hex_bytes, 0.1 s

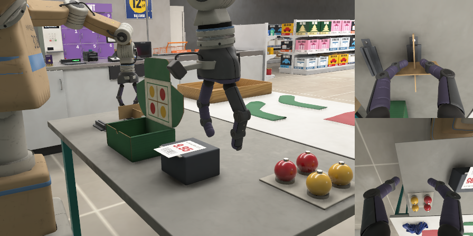R 72 165 533, 8 100 4, -45 -1 89, 62, tips 0 -40 146, 0 39 146. L -214 288 1386, 0 100 0, 84 0 54, 25, tips 0 21 146, 0 -21 147. Base. Camera 358, -1 24 97, 100 3 0

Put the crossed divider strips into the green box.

80080080080080080082580080080080080080080180282B800800800CC8800800800800800800800800800
